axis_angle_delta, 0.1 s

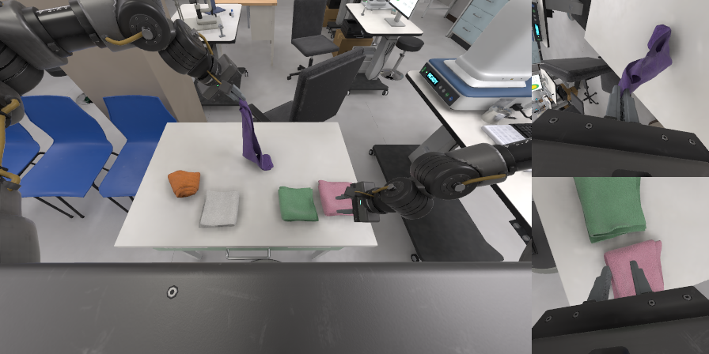R 358 -251 883, 31 31 -90, 94 0 33, 34. L 628 79 1095, 38 -47 -80, -27 77 -58, 3. Base. Camera 119 0 1434, 53 0 -85, 0 -100 0

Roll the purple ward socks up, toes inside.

right position: 0.0 0.0 0.0
left position: 0.1 2.5 -2.3; rotation: 0.45 0.54 -0.71 1.0; gripper: 0.1
